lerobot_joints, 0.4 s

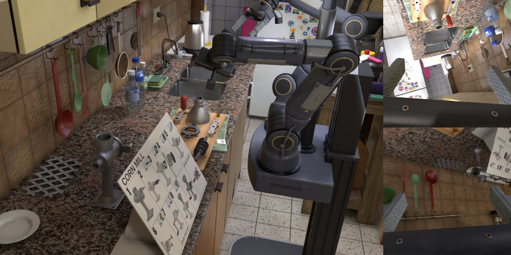R joints 23 -41 19 107 31 79 133, 263 -143 453, 55 53 -65, -66 75 4, 110. L joints 4 -20 -7 105 32 82 72, 319 203 400, 32 -75 -57, 93 14 34, 110. Torso joints 551. Base. Camera 68 1459 853, 21 -86 -46, -97 -25 3
{"right_j1.pos": 22.5, "right_j2.pos": -41.4, "right_j3.pos": 19.2, "right_j4.pos": 106.7, "right_j5.pos": 31.1, "right_j6.pos": 79.0, "right_j7.pos": 132.6, "right_grip.pos": 100, "left_j1.pos": 4.2, "left_j2.pos": -20.3, "left_j3.pos": -7.4, "left_j4.pos": 104.9, "left_j5.pos": 32.0, "left_j6.pos": 81.7, "left_j7.pos": 72.2, "left_grip.pos": 100, "t1.pos": 551.5, "forward.pos": 0.0, "left.pos": 0.0, "turn_left.pos": 0.0}

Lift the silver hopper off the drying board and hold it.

{"right_j1.pos": 21.7, "right_j2.pos": -40.4, "right_j3.pos": 19.2, "right_j4.pos": 107.6, "right_j5.pos": 31.2, "right_j6.pos": 76.7, "right_j7.pos": 129.8, "right_grip.pos": 64, "left_j1.pos": 3.0, "left_j2.pos": -20.0, "left_j3.pos": -5.8, "left_j4.pos": 106.4, "left_j5.pos": 31.2, "left_j6.pos": 78.8, "left_j7.pos": 69.5, "left_grip.pos": 64, "t1.pos": 551.5, "forward.pos": -0.1, "left.pos": 0.0, "turn_left.pos": 0.0}
